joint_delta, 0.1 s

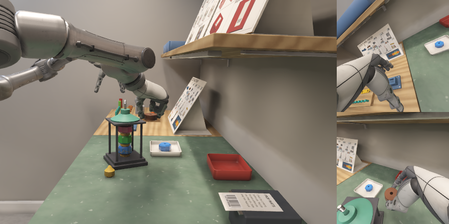R joints 120 84 -116 101 -71 34 -124, 645 -231 188, 9 53 -85, 99 -17 0, 23, tips 14 22 134, 16 75 135, 7 48 68, -11 47 60. L joints 83 75 -49 124 78 -91 68, 603 249 216, 0 0 -100, -100 -1 0, 104, tips 9 10 133, 25 -112 135, 6 -113 135, -11 -113 131. Torso joints 523. Base. Camera 352 -1077 360, 38 91 -18, 93 -38 3

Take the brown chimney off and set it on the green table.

R468466471489438442572485t499512498i501489498m500500500r500500500 L498500499501499501501500 T501 B500500500
